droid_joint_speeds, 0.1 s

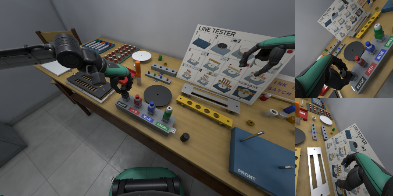R joints 97 93 -70 108 93 -68 4, 491 -423 201, 0 0 -100, 98 20 0, 47, tips 15 16 125, 24 77 125, 6 78 125, -9 41 66, -21 39 60. L joints 114 59 -102 124 83 -50 16, 467 89 120, 5 3 -100, -61 79 -1, 20, tips 15 -28 124, 23 -63 126, 6 -63 125, -10 -43 56, -22 -41 51. Torso joints 189. Base. Camera 167 -3 428, 63 -2 -78, -3 -100 1

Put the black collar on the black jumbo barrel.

[0.00, -0.01, 0.00, -0.01, 0.00, -0.01, 0.00, 0.51, 0.000, 0.000, 0.000, 0.000, 0.000, 0.000, 0.000, 0.000, 0.000, 0.000, 0.000, 0.000, 0.000, 0.000, 0.000, -0.35, -0.22, 0.37, -0.68, 1.49, -0.42, -2.67, 0.95, 0.000, 0.000, 0.000, 0.000, 0.000, 0.000, 0.000, 0.000, 0.000, 0.000, 0.000, 0.000, 0.000, 0.000, 0.000, -0.001, 0.000, 0.000, 0.00]
